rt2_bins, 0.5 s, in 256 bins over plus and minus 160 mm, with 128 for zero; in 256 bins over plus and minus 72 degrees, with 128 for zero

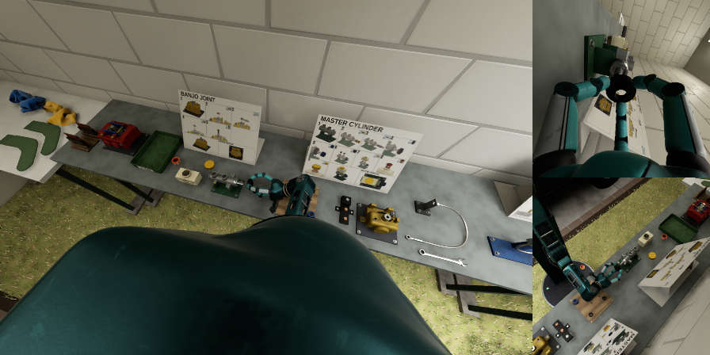R 388 245 81, -18 98 -7, 27 12 96, 40, tips 0 -28 152, 24 14 152, -26 15 152. Base. Camera 89 29 801, 44 21 -87, 43 -90 0

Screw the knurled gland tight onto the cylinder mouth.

0 122 137 122 133 132 128 211 128 128 128 127 128 127 128 128 128 128 128 128
